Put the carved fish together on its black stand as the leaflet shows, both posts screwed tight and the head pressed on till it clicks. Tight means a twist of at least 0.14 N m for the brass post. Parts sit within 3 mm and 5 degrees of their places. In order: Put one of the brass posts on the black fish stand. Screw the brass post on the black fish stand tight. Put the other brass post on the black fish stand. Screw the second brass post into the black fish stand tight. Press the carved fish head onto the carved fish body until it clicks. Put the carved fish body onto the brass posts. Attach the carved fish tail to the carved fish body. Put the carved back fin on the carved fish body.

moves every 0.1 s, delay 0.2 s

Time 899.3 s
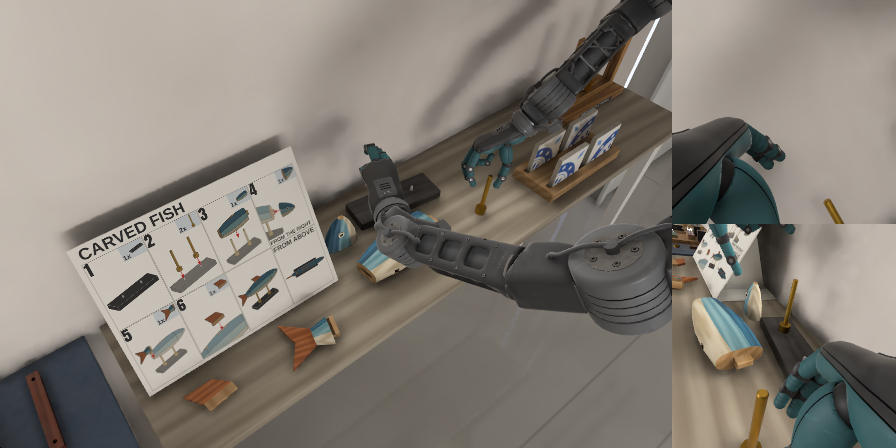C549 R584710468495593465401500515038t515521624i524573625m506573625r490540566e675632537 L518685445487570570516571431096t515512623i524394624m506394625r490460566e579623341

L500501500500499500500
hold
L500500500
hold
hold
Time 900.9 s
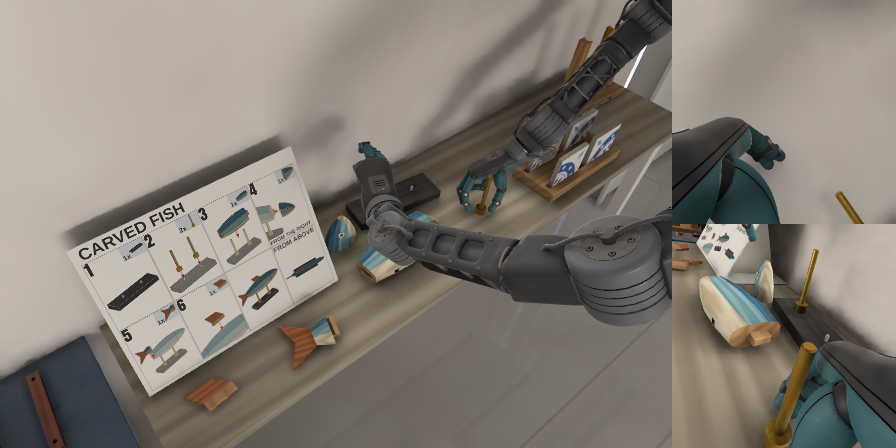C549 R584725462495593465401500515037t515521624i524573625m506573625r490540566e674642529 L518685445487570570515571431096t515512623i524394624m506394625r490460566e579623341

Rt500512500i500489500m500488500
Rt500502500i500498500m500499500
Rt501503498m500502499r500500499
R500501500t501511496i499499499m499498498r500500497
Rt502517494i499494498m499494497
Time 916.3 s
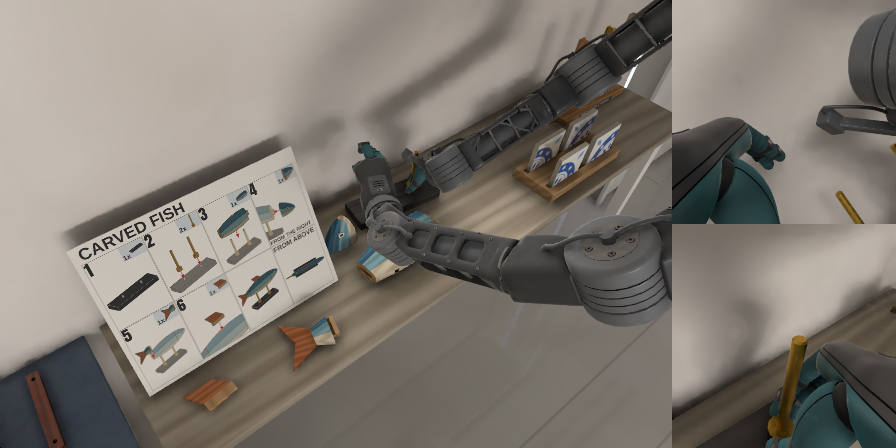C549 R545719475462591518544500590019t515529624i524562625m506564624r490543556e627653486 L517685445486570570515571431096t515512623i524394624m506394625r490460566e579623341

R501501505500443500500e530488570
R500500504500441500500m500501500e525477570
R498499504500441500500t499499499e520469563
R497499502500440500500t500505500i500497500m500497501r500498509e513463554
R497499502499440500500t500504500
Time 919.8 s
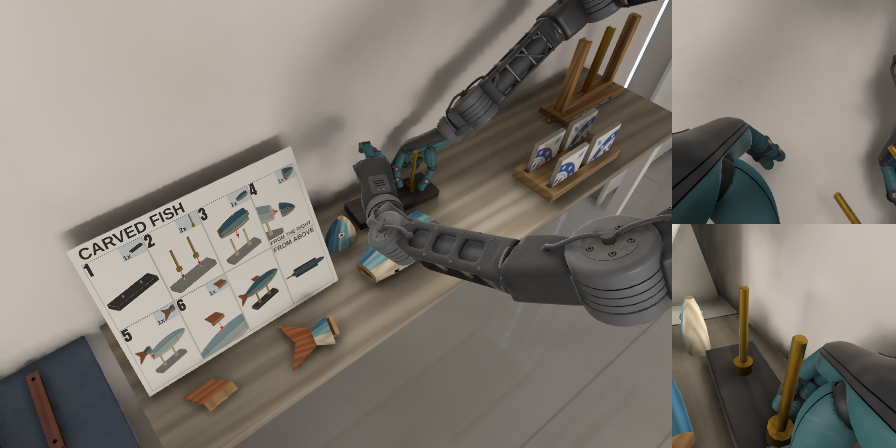C549 R544719475488591460404500529033t515523624i524570625m507571625r490540566e639630532 L518685445487570570515571431096t515512623i524394624m506394625r490460566e580623341

Ri500496500m500495500
R499500500t500503500i500495500m500495500
Rt500501500i499500500m500499500
Rt501508498i499498499m500497498r500500499
Rt501516496i499495498m499494497r500500497
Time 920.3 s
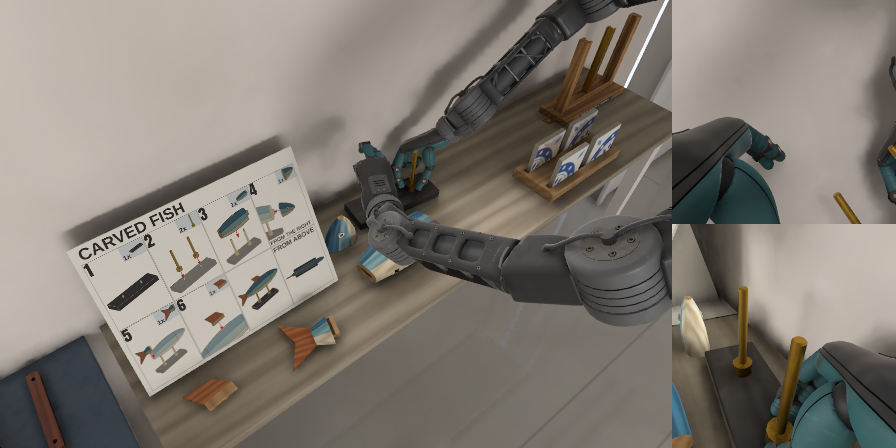C549 R544719475488591460404500529023t515526624i523565625m506564625r490540566e639630532 L518685445487570570515571431096t515512623i524394624m506394625r490460566e580623341

Rt502521493i499491497m499492496
Rt502518494r500500497
Rt502519494i499491498m500490497r500500497
R499499500500502500500
R500499500500507500500r500500497
R502501498500526500500e511521488
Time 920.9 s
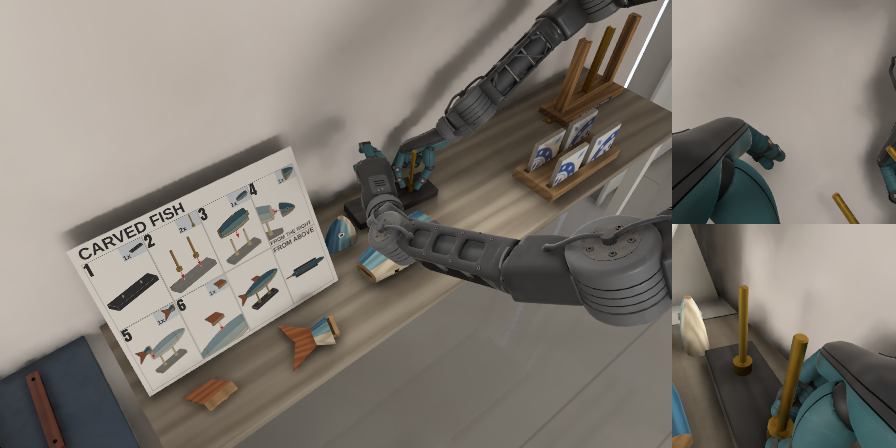C549 R544719476488591460404500529017t515530623i523562625m506562624r490540561e639631532 L518685445487570570515571431096t515512623i524394624m506394625r490460566e580623341

R504501497500547500500r500501497
R506500495499557500500e505540460
R505501495499559500500e493538449
R504501495500559500500t503518494r500501499e483533439
R503500495501560500500e475526432
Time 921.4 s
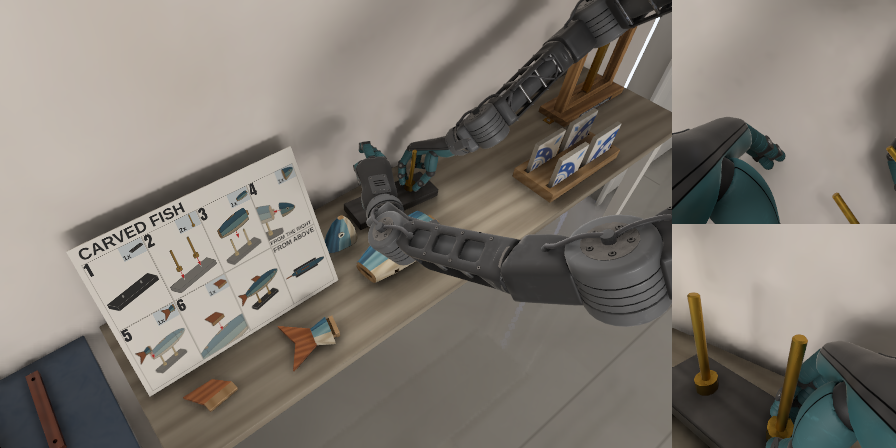C549 R544719475465591476446501584017t515530623i524562625m506562625r490541557e642647516 L518685445487570570515571431096t515512623i524394624m506394625r490460566e579623341

R502501495500560500500e469515427
R502500494500555500500t502513496i499494498m500494497r500501499e467503431
R503500495501533499500t501504499i500498499m500498499r499500500e478498458
R502500498501506499500t500499500i500501500m500501500r500499500
R501500504500476500500t500497500i500503500m500503500r500499501
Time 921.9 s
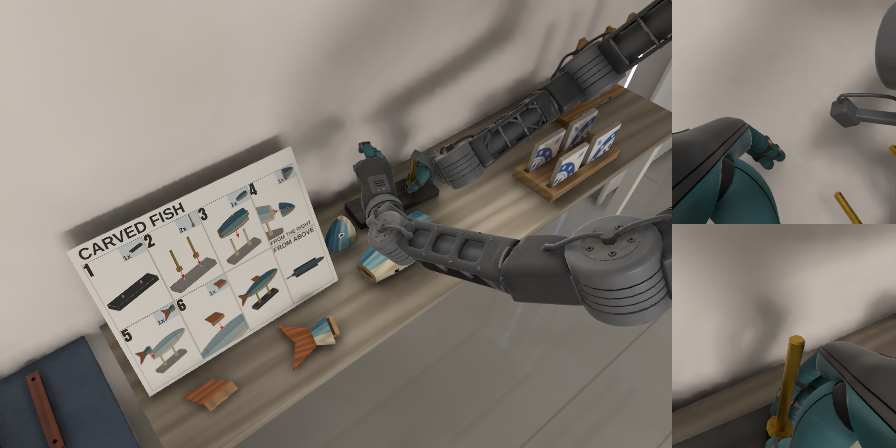C549 R545719475461590518544501590017t515530623i524562625m506562625r490543556e628653484 L517685445487570570515571431096t515512623i524394624m506394625r490460566e579623341

R500500505500453500500t500496500i500505500m500505500
R500500506501443500500t500495500i500506500m500507500r500499504e531489570
R499500504500440500500t500495500r500499505e525477571
R498500503500440499500r500499506e520469565
R497500503500440500500t500504501i500496501m500496501r500499506
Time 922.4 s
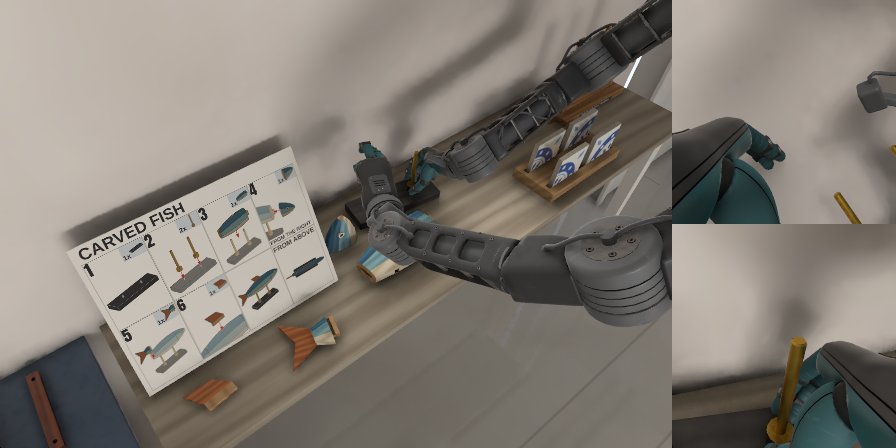C549 R545719475460591488470500595031t515523624i524569625m506570625r490541560e640649511 L518685445487570570515571431096t515512623i524394624m506394625r490460566e579623341

R497500502499440500500t500505501i500496501m500496501e502459546
R497499501499445500500i500495500m500496500
R497499502499467500500t500506500i500496500m500496501
R499499500499494500500t500504499i500497499m500499500
R502500498499524500500t501511497i499494498m500496498r500501498e511519489
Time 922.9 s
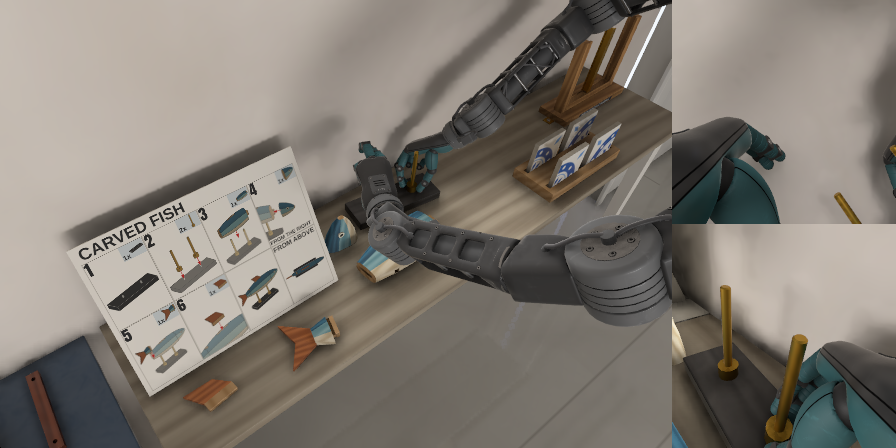C549 R544719475486591461406500534024t515526625i524565626m506566625r490540566e640632531 L518685445486570570515571431096t515512623i524394624m506394625r490460566e580623341

R503500498499547500500t502518494i499492497m500493496r500500497
R503500497499557501500t503519494i498491497m500493497r500500497e504541459
R502500497500560501500t503520493i498489496m499493497r500500497
R501499497501560500500r500500497e482533438
R502500495500560500500t504520493i498487496m499492497r500500497
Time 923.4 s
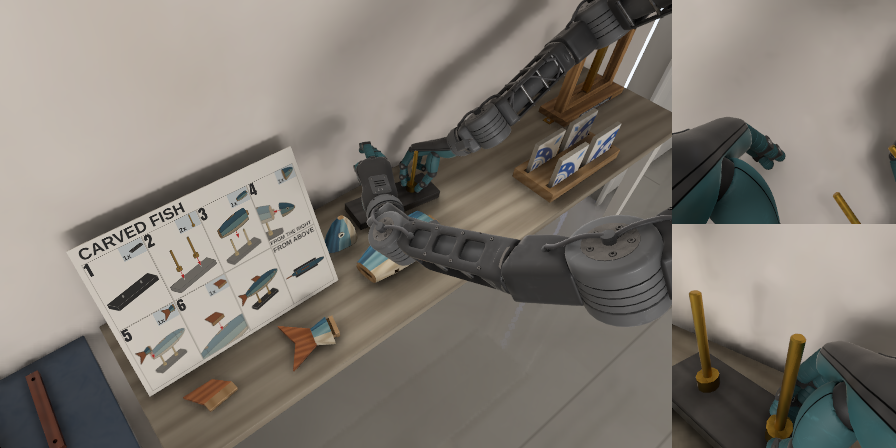C549 R545719475465591476445501584017t514531624i524563625m506562624r490540563e643648516 L518685445487570570515571431096t515512623i524394624m506394625r490460566e579623341

R501500495500560500500t505520494m500491497r500501497e467513428
R501500495500555500500t504515496i498491498m500493498r500500498
R501500496501533499500t501505499i499497499m500498499r500500501
R501500498501506499500t500499500i500501500m500501500
R500500503500476500500t500497500i500503500m500504500
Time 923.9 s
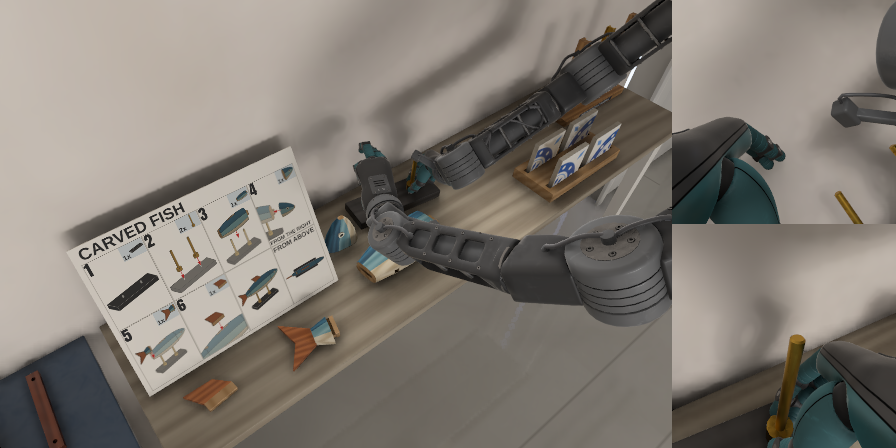C549 R545719475461590518544501590017t513531624i524563626m506562625r490541558e629654484 L517685445487570570515571431096t515512623i524394624m506394625r490460566e579623341

R500500505500453500500t500495500i500505500m500506500e529499559
R500500506501443500500e531489571
R499500505500441500500m500502500e527479570
R497499503500440500500e521470564
R497499502500440500500r500500501
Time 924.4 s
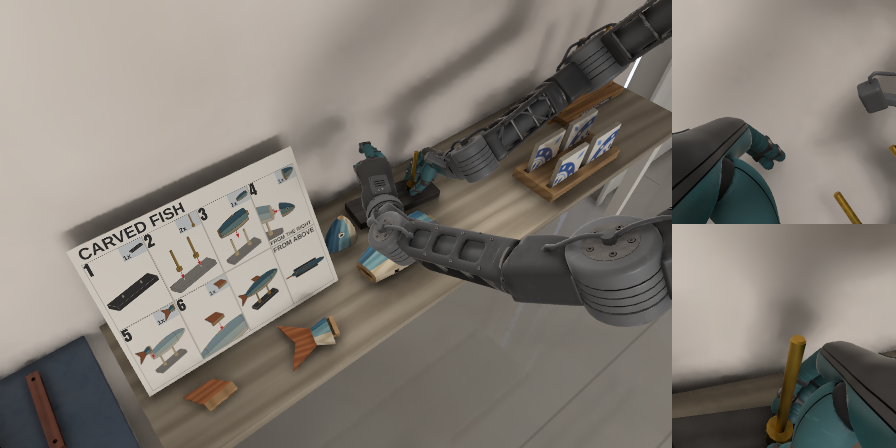C549 R545719475459591492481500598028t513525624i524568626m506568624r490540560e641650511 L518685445487570570515571431096t515512623i524394624m506394625r490460566e579623341

R496499502499440500500t501499500i500501500r500500503e501459546
R496499502499444500500m500501501r500500504e486457536
R496498503499466501500m500502501
R498498502499488501500m500503501
Rt501499500i500501500r500500501
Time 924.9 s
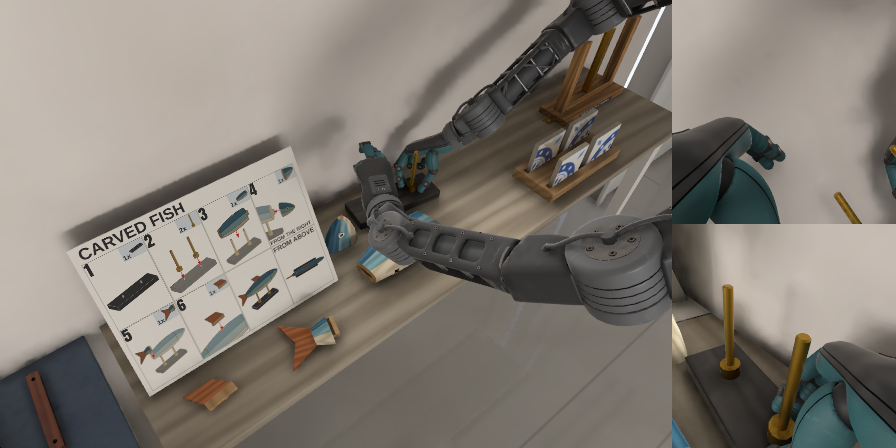C549 R544719475486591461406500533029t514524624i524569626m506568625r490540563e640632531 L518685445486570570515571431096t515512623i524394624m506394625r490460566e580623341

Rr500500501
Rr500500501
Rm501500500r500500501
R499500500t501502500i500498500m501499500
R498500501t501509499i499494499m500496499r500500499
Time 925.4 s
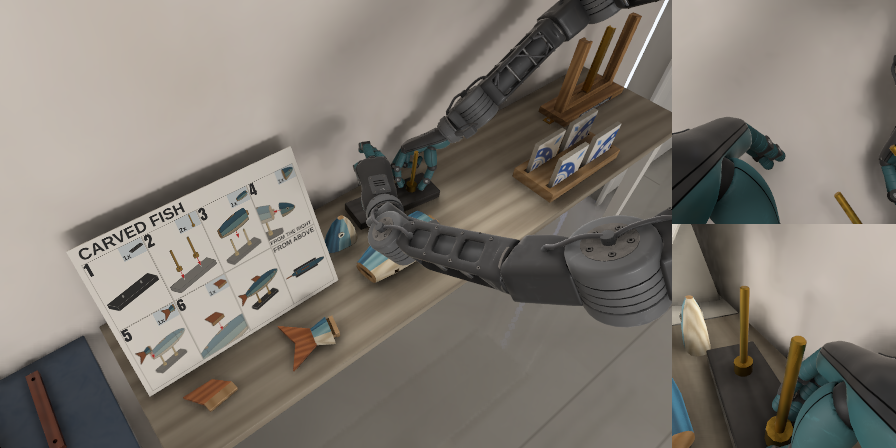C549 R544719475488591460404500529032t515523624i524570626m506570625r490540565e640631532 L518685445487570570515571431096t515512623i524394624m506394625r490460566e579623341

Rt500504500i500494500m500495500r500500501
Rt500498500i500495500r500500501
Ri500497500m500496500
Rt500503500i500499500m500499500
Rt501512498i499496499m500497499r500500498
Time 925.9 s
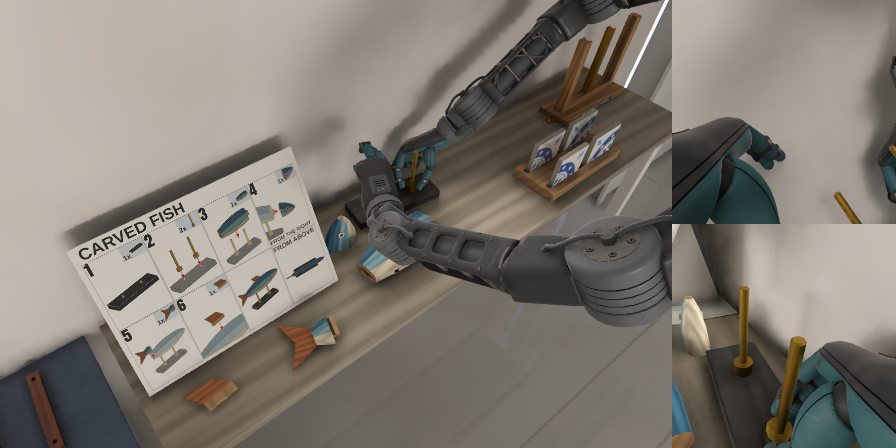C549 R544719475488591460404500529024t515525624i524564625m506565625r490540566e640631532 L518685445487570570515571431096t515512623i524394624m506394625r490460566e579623341

Rt502520495i499492497m500494497r500500497
Rt502522493i499491497m499492497r500500497
Rt502521494i499489497m499492497r500500497
R499500500500501500500t502520494r500500497
R499500500500503500500r500500497
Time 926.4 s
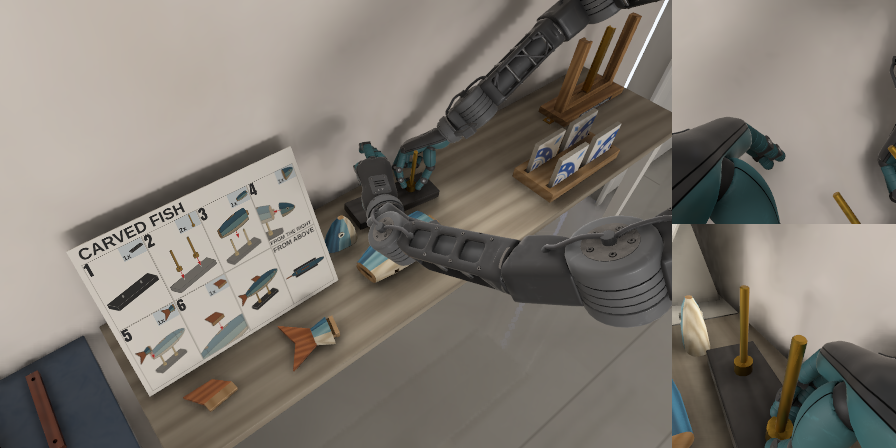C549 R544719475488591460404500529016t515530624i524561625m506562624r490540563e640631532 L518685445487570570515571431096t515512623i524394624m506394625r490460566e579623341

R501501499500515499500r500501497
R503501497500535499500t502518494i498491497m500494498r500501497
R505501496500549500500t503517495r500501497e511537468
R505501495500554501500t503515496i498491497e501537458
R504501495500555501500t503514496m500494498r500501498e491535448
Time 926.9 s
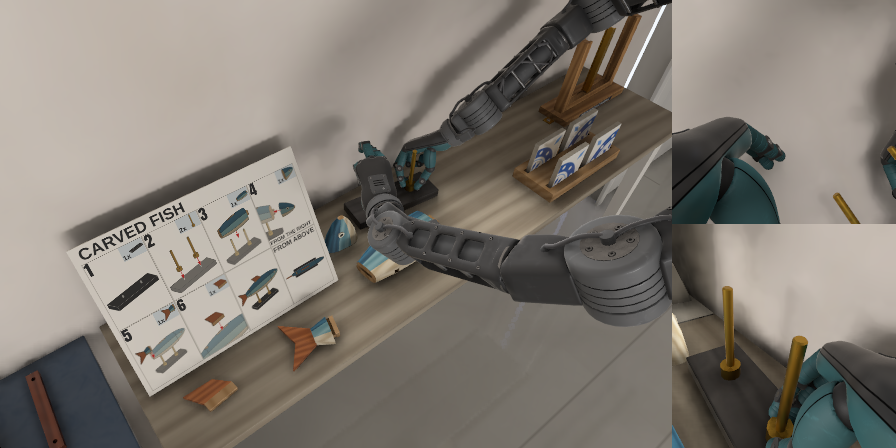C549 R544719476475591466420501560016t514531624i525561625m506562624r490541558e644641524 L518685445487570570515571431096t515512623i524394624m506394625r490460566e579623341

R504501495500555500500i498491497e483530440
R503501494500555500500t503513496i498492497m500495498r500501499e476522435
R503501494500555500500t502512496e470513432
R503501494500542499500t501506498i499496498m500498499
R503501496t499500500i500500501m500500501
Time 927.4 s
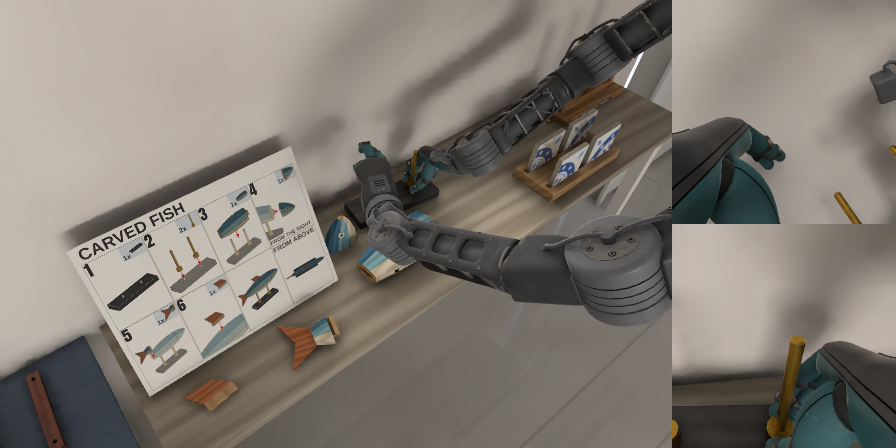C549 R545719475457590503509501600016t515530624i524562625m506562624r490543556e634655494 L518685445487570570515571431096t515512623i524394624m506394625r490460566e579623341

R502501501501491500500t500498500i500502500m500502500
R500501504501465500500t500496500i500504500m500504500
R499501505501450500500t500494500i500508499m500507500r500499503e527490561
R499499505500445500500t500494500m500508501r500499505e524480566
R498499504500445500500t500497500i499504500m501507501r500499505e520473563
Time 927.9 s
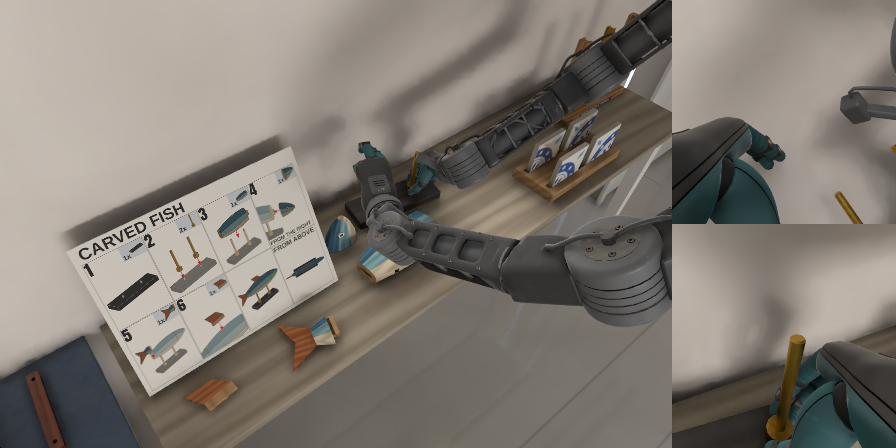C549 R545719475458591497493500600026t515525624i524567625m506566624r490543556e639653502 L518685445487570570515571431096t515512623i524394624m506394625r490460566e579623341

R497500502499445500500t500500501m501502501r500499506e513468555
R497500502499445500500t500505500i499496500m500496500r500498506
R497500502499444500500i500496500e492459538
R497499501499458500500t500506500i500496500m500496501
R498498502i500496500m500497501
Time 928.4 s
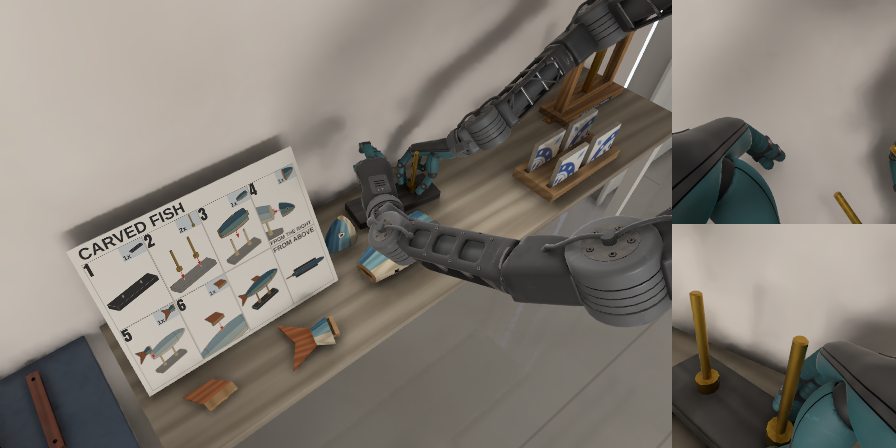C549 R545720475481591463411500546027t515526624i523568625m506567624r490540566e643636529 L518685445486570570515571431096t515512623i524394624m506394625r490460566e579623341

R501500498499509500500t500499500i500496500m500496500
R503501498500534500500t501504499i500499500m500499499
R504501497500549500500t501511497i500498499m500497498r500501498e511538467
R503500496500555501500t502520494i499492497m500493497r500500497e500536457
R501499496500556501500t503523493i499490497m500491497r500500497e490534448
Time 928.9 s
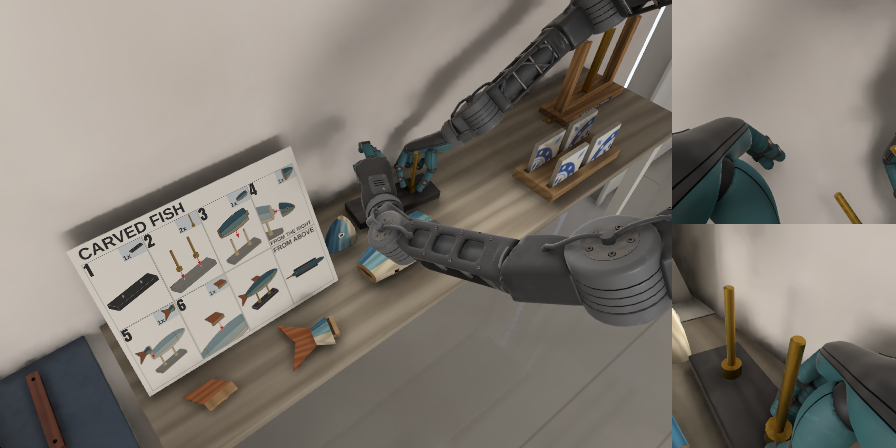C549 R545720475476591466420501560021t515527624i524564625m506564624r490540566e645642524 L518685445487570570515571431096t515512623i524394624m506394625r490460566e579623341

R501499496500555501500t503521493r500500497e483530440
R501499496501555500500i498490497m499491497r500500497e476522435
R500499496501556500500t504519494r500500497e469512431
R501499496500542500500t502510497i499495498m500495498r500500499e474503447
Rt500501500i501500500m501501500r500500502
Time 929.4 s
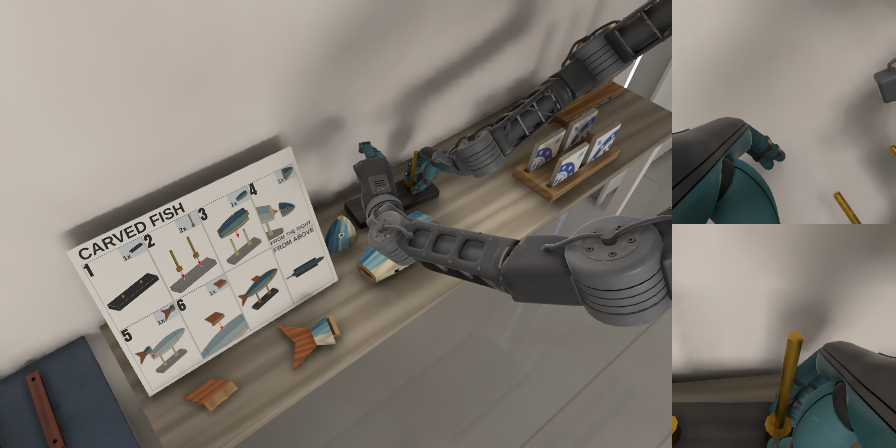C549 R545719475458591503509501600016t513531624i524563625m506562624r490540561e635655493 L518685445487570570515571431096t515512623i524394624m506394625r490460566e579623341

R500500502501491500500t500498500i501502500m501503500
R499500505501466500500t500497500i500504500m500505500
R499500506500451500500t500496500i500505500m500505500e527492561
R499499505500446500500m500503500e525482567
R498499503500445500500e520473563
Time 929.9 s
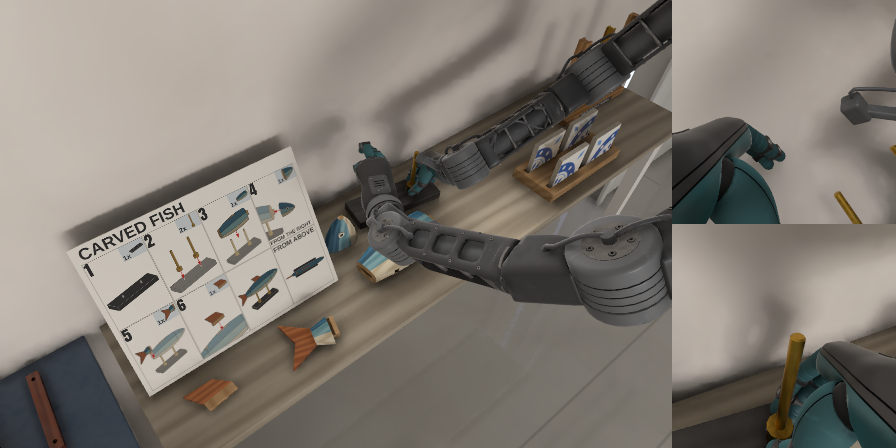C549 R545719475458591501503500600024t514528624i524566625m507566624r490540562e639654502 L518685445487570570515571431096t515512623i524394624m506394625r490460566e580623341

R497499502500444500500
R497499503500444500500
R497500502499445500500t501499500m500501500r500500502e490458539
R496499502499458500500m500502501
R497498503499479501500t501498500r500500502
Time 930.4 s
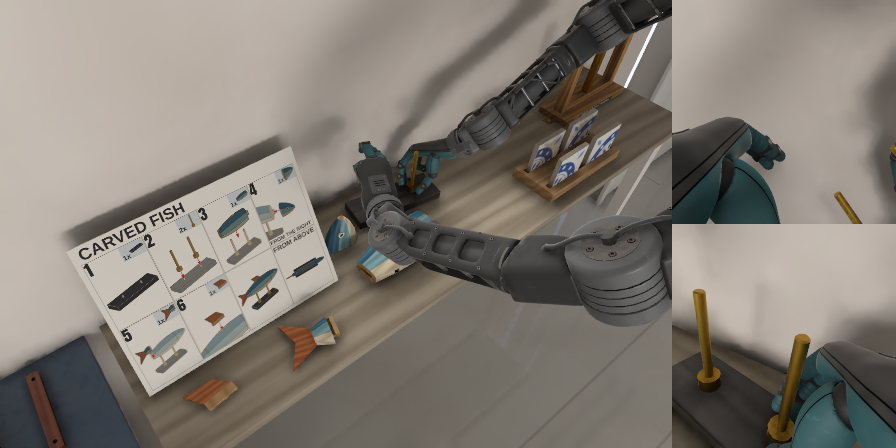C549 R545720475477591466416500554028t514526624i525569625m507568624r490540562e643637528 L518685445486570570515571431096t515512623i524394624m506394625r490460566e580623341

hold
hold
Ri499501500r500500501
hold
Ri499500500r500500501
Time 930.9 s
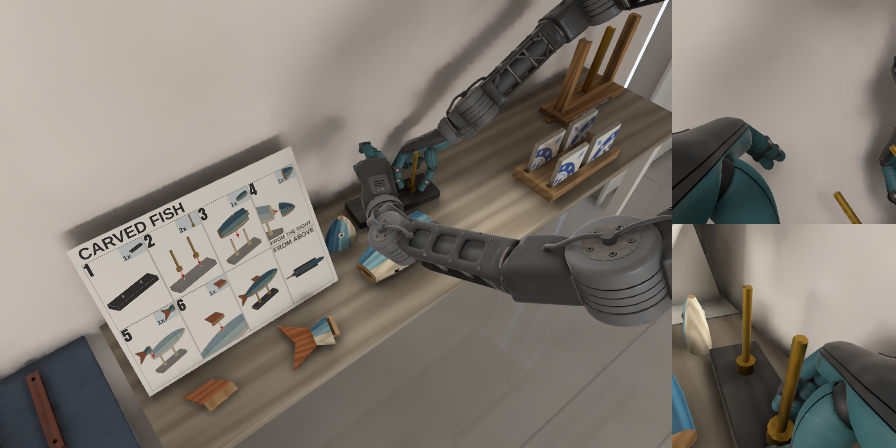C549 R545719475488591460404500528031t515524624i524569625m507570625r490540565e641632531 L518685445487570570515571431096t515512623i524394624m506394625r490460566e580623341

R499500500t501506499i500497499m499497499
R498500501t500504500i500496500m499496500
Rm500496501
Rt500498501i500498501m500496501
Rt500498500i500497500m500496500
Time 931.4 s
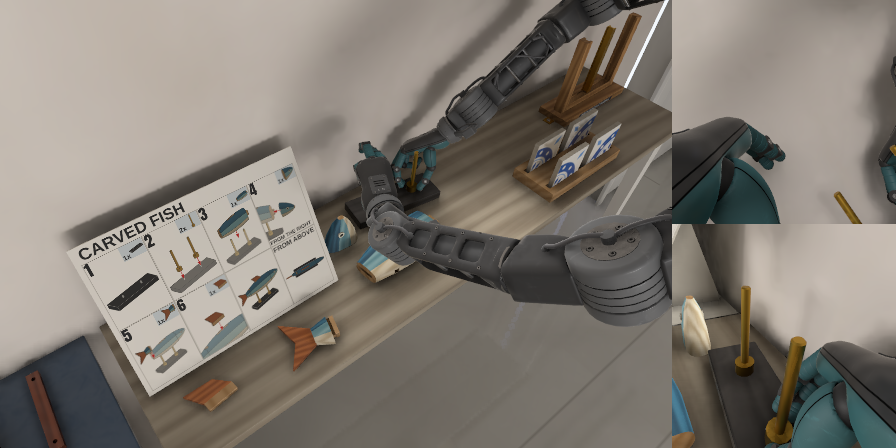C549 R544719475488591459404500529026t515525624i524567625m506566625r490540566e640632531 L518685445487570570515571431096t515512623i524394624m506394625r490460566e579623341

Rt500501500i500501500m500499499
Rt501510498i500498499m500497498r500500499
Rt502518496i499494498m500494497r500500497
Rt502524492i499490497m500491496
Rt502520494r500500497
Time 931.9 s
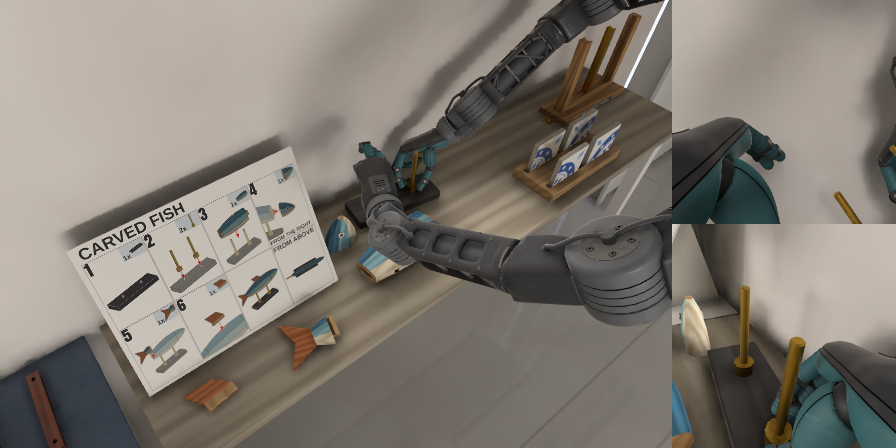C549 R544719475488591460404500529019t515529624i523563624m506562624r490540565e640632531 L518685445487570570515571431096t515512623i524394624m506394625r490460566e579623341

Rm499490496r500500497
Rt502519494i499493498m499489496
R500499500500502500500r500501497
R500500500500507499500r500501497
R502501497500525499500
R504501497500545500500r500501498e516537472
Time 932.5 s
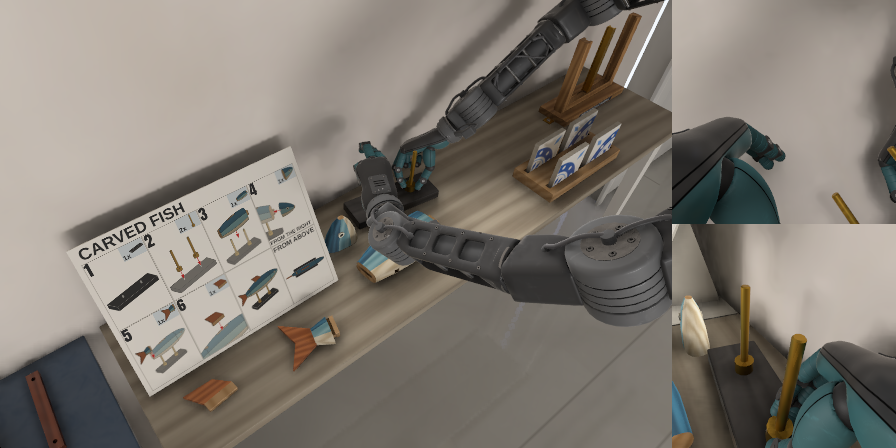C549 R544719475487591460405500531017t515530624i524562624m506562624r490541559e641633531 L518685445487570570515571431096t515512623i524394624m506394625r490460566e580623341

R506501495499554501500e508540460
R505501495500556501500e496537450
R504501495500556500500t503519494r500501499e486533441
R503501495500556500500e478525435
R503501495500556499500e472516431
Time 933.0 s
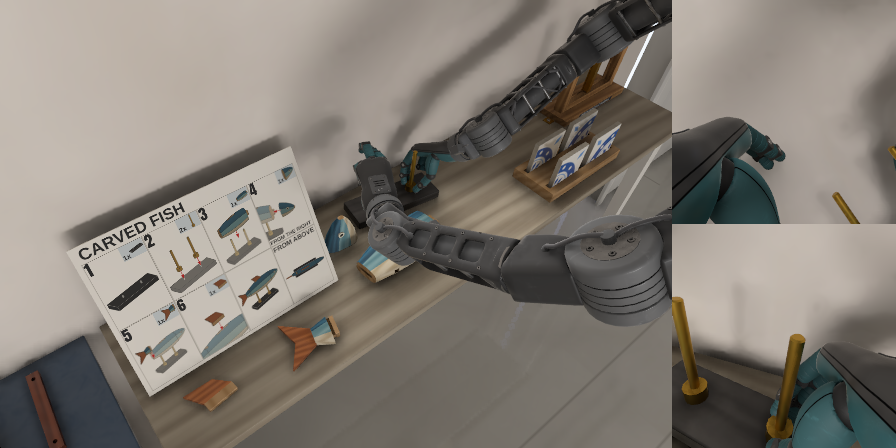C549 R545719475461590483461500592017t514530624i524562624m506562625r490542557e643652509 L518685445487570570515571431096t515512623i524394624m506394625r490460566e579623341

R503500495500552499500t502515496i499494499m500492497e469505434
R503500495500532499500t501505499i500498500m500497499e479500460
R502500498500506500500t500499500i500501500m500501500
R500501504501477500500t500497500i500503500m500503500
R499501506501455500500t500496500i500505500m500505500
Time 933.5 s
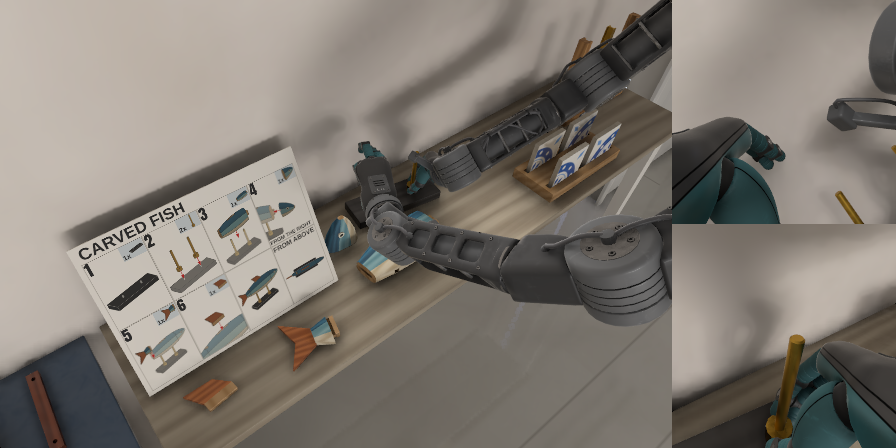C549 R546719474461591516538501592018t515529624i524563625m506562625r490543556e632656486 L517685445486570570515571431096t515512623i524394624m506394625r490460566e579623341

R499500505500445500500i500503500e529487568
R499500504500443500500t500498500m500504501e524477568
R498500503500444500500m500504501r500500501e517470562
R497500502500444500500t500501500i500497501m500497501r500497510
R496500502499443499500
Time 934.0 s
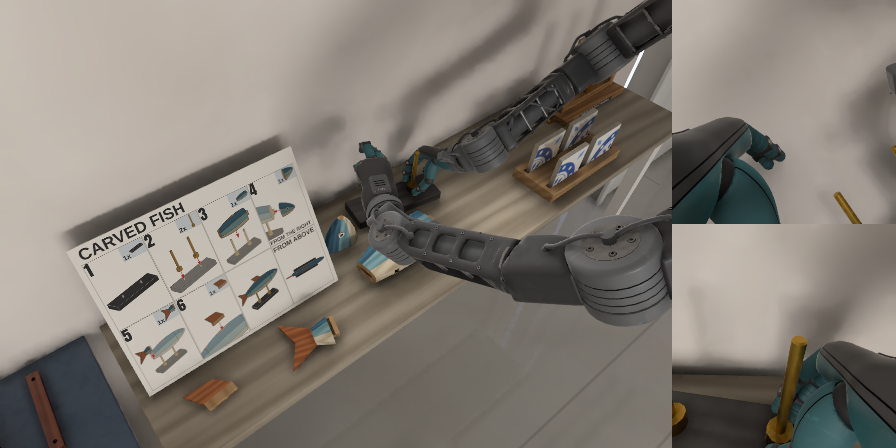C549 R545719475462591482455499589027t515524624i524567625m506567625r490543556e645648517 L518685445486570570515571431096t515512623i524394624m506394625r490460566e580623341

R496500502499447499500t500500501i500496500m500496500e485458535
R497499502499469501500t500505499i499498499m500501500
R499499501499495501500t501512497i499496498m500498499r500501498
R503501497499523500500t502522494i499492497m500493497r500500497
R503500497499544500500t503523493i499491497m499491497r500500497e515535472
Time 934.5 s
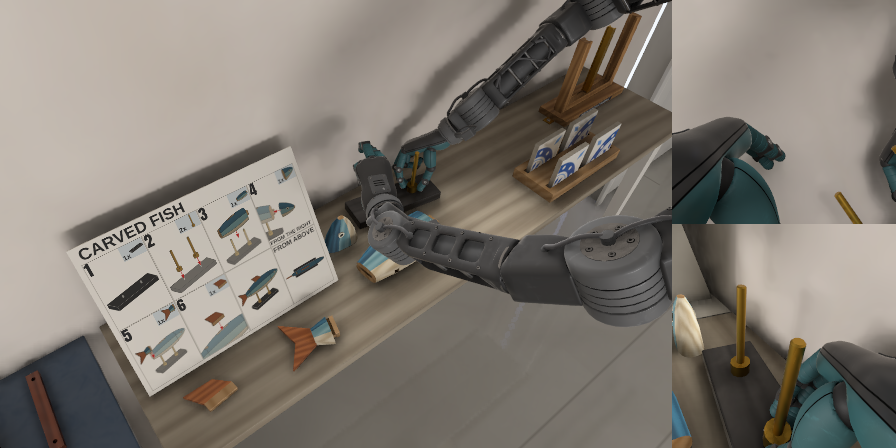C549 R544719475487591461405500532023t515525624i523562625m506563624r490540566e642634530 L517685445486570570515571431096t515512623i524394624m506394625r490460566e579623341

R504500496499554501500t503518495m499493498r500500497
R503500496500556501500t504519494i498490497m499491497r500500497e496537449
R503500496500557500500m500491496r500500497e485531441
R502500496500557500500i498489497r500501497e477524434
R501500495500556500500r500501497e470515430
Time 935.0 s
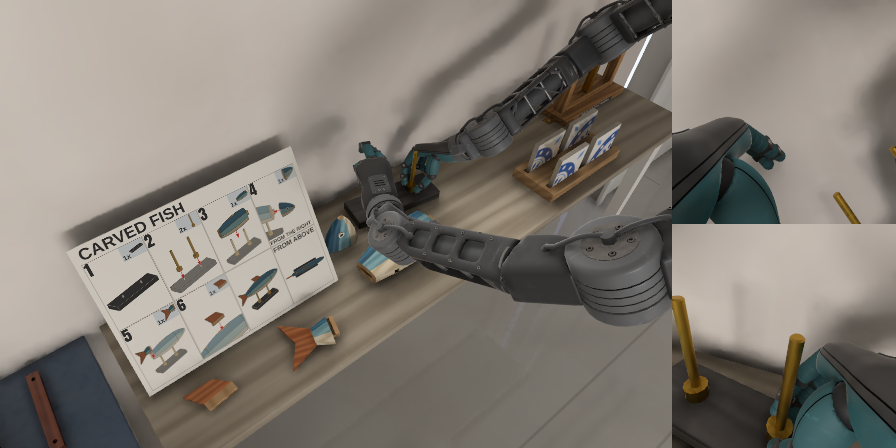C549 R545719475461590483461501592017t514530624i524562625m506562624r490540561e644652508 L518685445487570570515571431096t515512623i524394624m506394625r490460566e579623341

R501500495500552499500t503515496i499492498m500494498e467504435
R501500496501531499500t501505499i500498499m500498499r500499501
R501500498501505499500t500499500i500501500m500501500r500499502
R501500503500477500500t500497500i500503500m500503500
R499500505500456500500t500495500i500505500m500505500
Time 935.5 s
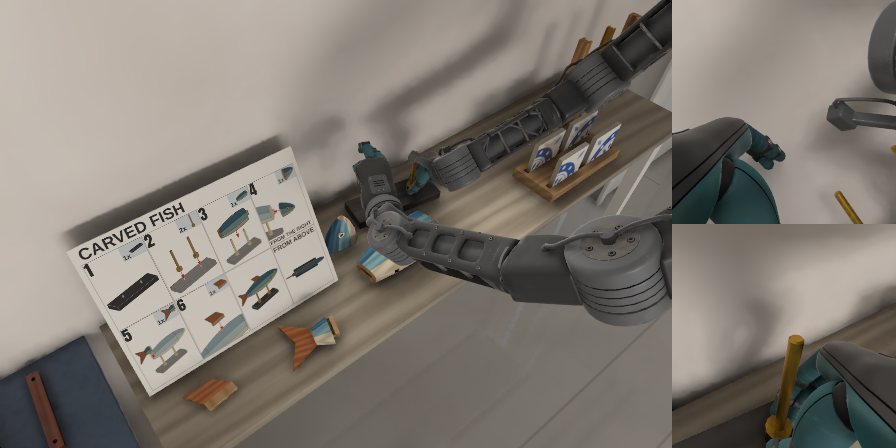C549 R546719474461591515536500593019t514529624i524563625m506562624r490540559e633656485 L517685445486570570515571431096t515512623i524394624m506394625r490460566e580623341

R499500506501446500500t500495500i500506500m500507501r500500503e529489567
R498499504500444500500m500506501r500500505e523478569
R497499503500444500500r500500505e517470563
R496500503499443500500m500503501
R496500502499443500500t501500500r500500502e498460546
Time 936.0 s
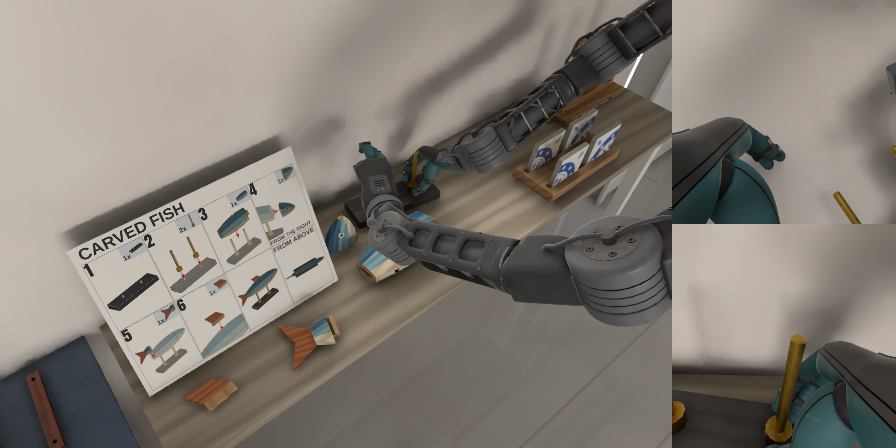C549 R545719475463591482455500590031t514523624i524570625m506569625r490540563e645648516 L518685445486570570515571431096t515512623i524394624m506394625r490460566e579623341

R496500502499448500500e484458535
R497499503499468500500
R498499502499488501500m500503501
Rm500501500
Rm500499500
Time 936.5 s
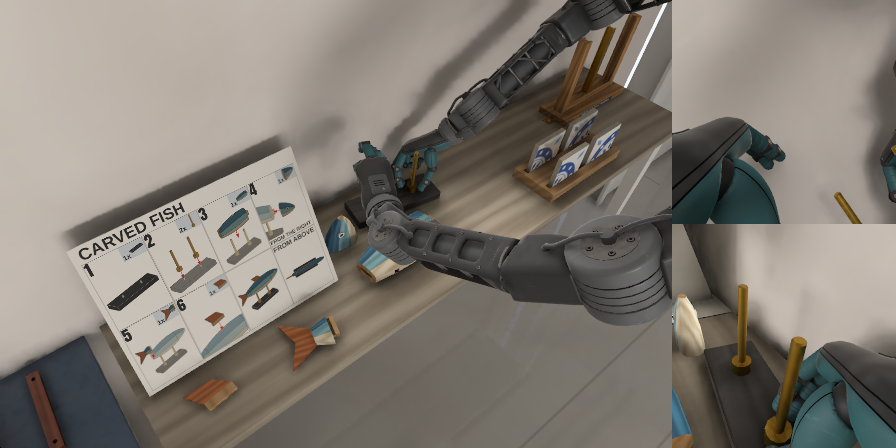C549 R544719475488591460404500529032t515523624i524570625m506571625r490540566e642633531 L517685445486570570515571431096t515512623i524394624m506394625r490460566e580623341

hold
hold
R499500500t500502500i500499500m500499500
Rt501508499i499496500m500496499r500500498
R499500500t501515497i499493499m500493498r500500497
Rt502521494i499490497m500490496
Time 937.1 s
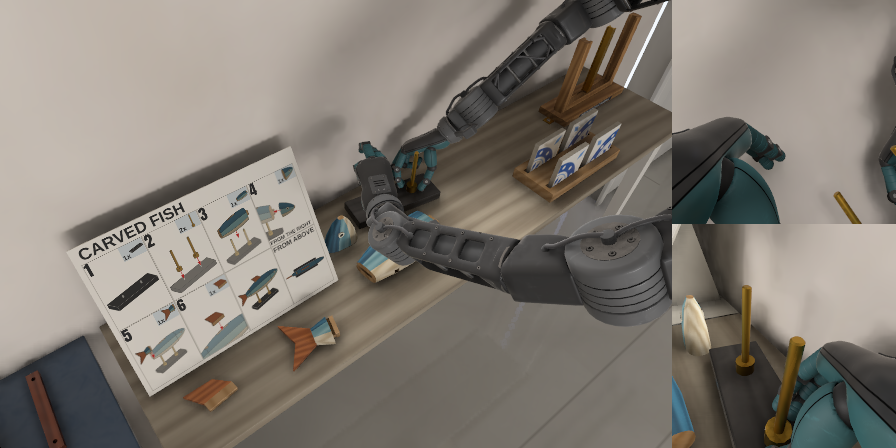C549 R544719475488591460404500529030t515524624i524569625m506570625r490540566e642633531 L518685445487570570515571431096t515512623i524394624m506394625r490460566e580623341

Rr500500497
Rt502514496i499492498m500494498r500500497
hold
Ri499492498m499493498r500501497
R499499500500502500500t502516495i499491498m499492498
